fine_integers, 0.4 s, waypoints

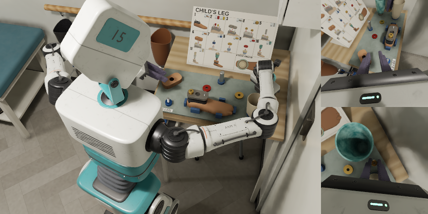R 619 -388 57, 22 -10 -97, -42 -91 -1, 22. L 461 57 147, 45 -54 -71, -77 -64 0, 32. Base. Camera -400 -527 1285, 49 35 -80, 51 -86 -7
61871,-38842,5675,30014,-6595,3747,2186,46138,5748,14725,23879,-11261,9832,3166,0,0,0

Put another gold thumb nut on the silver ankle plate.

61060,-26116,11868,30387,-5214,3763,1592,46148,5760,14623,23879,-11258,9829,3166,0,0,3
